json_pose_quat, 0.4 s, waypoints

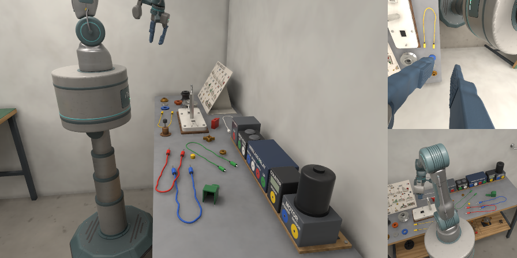R 285 162 459, -26 24 -94, -95 10 29, 34. Base. Camera 513 -1291 586, -1 92 -40, 100 1 0
{"arm": {"position": [0.285, 0.162, 0.459], "rotation": [0.021, 0.648, -0.740, -0.178], "gripper": 0.034}, "base": [0.000, 0.000, 0.000]}

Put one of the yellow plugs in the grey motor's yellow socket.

{"arm": {"position": [0.301, 0.282, 0.465], "rotation": [0.027, 0.680, -0.707, -0.194]}}
